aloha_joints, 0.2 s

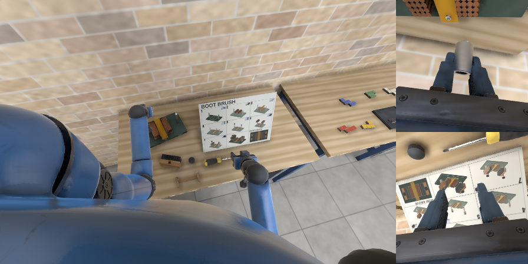R joints -20 -18 123 0 -65 0, 439 -84 146, 60 22 -77, -34 94 0, 48. L joints 28 7 97 -2 -65 3, 550 468 135, 54 31 -79, -50 87 0, 27. Torso joints 815. Base. Head 17 59. Camera 95 20 875, 49 15 -86, 29 -96 0
[0.482, 0.114, 1.692, -0.029, -1.140, 0.047, 0.28, -0.354, -0.315, 2.145, -0.004, -1.136, 0.003, 0.52, 0.815, 0.000, 0.000, 0.000, 0.292, 1.036]

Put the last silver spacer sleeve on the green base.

[0.365, 0.115, 1.745, -0.048, -1.194, 0.076, 0.00, -0.353, -0.315, 2.145, -0.002, -1.135, 0.002, 0.52, 0.815, 0.000, 0.000, 0.000, 0.292, 1.036]
